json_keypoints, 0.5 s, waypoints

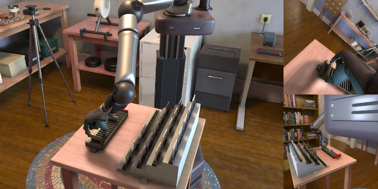R 604 -332 55, 0 0 -100, -33 -95 0, 30, tips 15 16 124, 15 77 125, 6 45 63, -10 43 56, -22 42 51. Base. Camera 1408 -150 720, -86 -1 -51, -2 100 2
{"arm": {"points": [603.8, -331.6, 174.6, 611.7, -308.1, 54.6, 595.4, -355.3, 54.6], "thumb": [14.9, 16.1, 124.3], "index": [14.5, 77.1, 125.4], "middle": [6.2, 45.0, 63.0], "ring": [-10.5, 42.9, 56.0], "little": [-22.0, 41.8, 51.1]}, "base": [0.0, 0.0, 0.000]}

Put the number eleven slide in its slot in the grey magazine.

{"arm": {"points": [592.3, -293.4, 213.9, 592.0, -266.5, 93.9, 592.1, -320.3, 93.9], "thumb": [15.0, 13.8, 124.2], "index": [14.5, 80.1, 125.4], "middle": [6.1, 43.9, 69.0], "ring": [-9.5, 39.9, 59.0], "little": [-21.0, 39.8, 54.1]}}
